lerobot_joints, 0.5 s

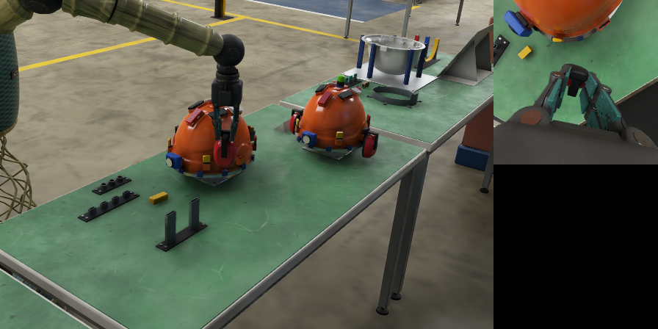R joints 125 29 33 74 -48 -68 -64, 904 -319 227, 1 -2 -100, 100 -8 1, 28. Torso joints 586. Base. Camera 950 -1878 875, 1 90 -43, 100 1 5
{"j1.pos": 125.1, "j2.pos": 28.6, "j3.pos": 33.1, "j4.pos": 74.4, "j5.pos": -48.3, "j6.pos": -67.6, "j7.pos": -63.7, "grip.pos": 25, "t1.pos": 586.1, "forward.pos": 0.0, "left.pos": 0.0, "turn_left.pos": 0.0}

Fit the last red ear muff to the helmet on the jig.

{"j1.pos": 116.3, "j2.pos": 23.1, "j3.pos": 42.3, "j4.pos": 64.3, "j5.pos": -51.0, "j6.pos": -71.6, "j7.pos": -103.0, "grip.pos": 0, "t1.pos": 585.4, "forward.pos": 0.0, "left.pos": 0.0, "turn_left.pos": 0.0}
